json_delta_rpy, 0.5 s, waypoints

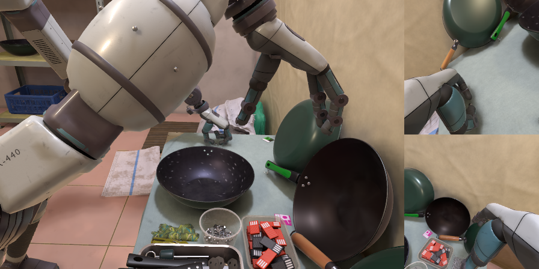R 825 -110 393, 0 0 -100, 100 0 0, 119, tips 21 -14 152, 30 130 154, 6 130 155. L 714 511 -1, 0 0 -100, -100 0 0, 7, tips 24 -39 134, 27 -77 135, 8 -54 93. Camera 706 -559 575, -5 89 -44, 100 7 3

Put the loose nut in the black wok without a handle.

{"right": {"position": {"x": 0.1, "y": 0.2, "z": -0.2}}, "left": {"position": {"x": -0.8, "y": 0.0, "z": -1.0}, "grip": 0.00, "thumb": {"thumb_x": -1.0, "thumb_y": -5.1, "thumb_z": 0.0}, "index": {"index_x": 0.0, "index_y": 3.9, "index_z": 1.0}, "middle": {"middle_x": 0.0, "middle_y": -0.1, "middle_z": 0.1}}}
